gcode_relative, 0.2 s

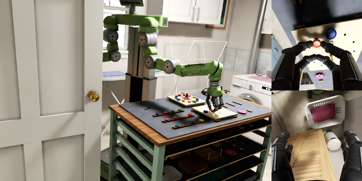R 477 -338 104, 0 0 -100, 49 87 0, 126, tips 18 -74 147, 18 74 147, -18 74 147, -18 -74 147. L 113 773 68, -17 9 -98, -49 -87 0, 15, tips 18 15 147, 18 -16 146, -18 -6 143, -18 6 143. Base. Camera 1425 1238 522, -74 -62 -27, -65 76 6

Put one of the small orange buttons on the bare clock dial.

T2 G91 G1 X0.5 Y-0.1 Z-6.1 A-0.3 B-0.4 C-0.5 S0.1
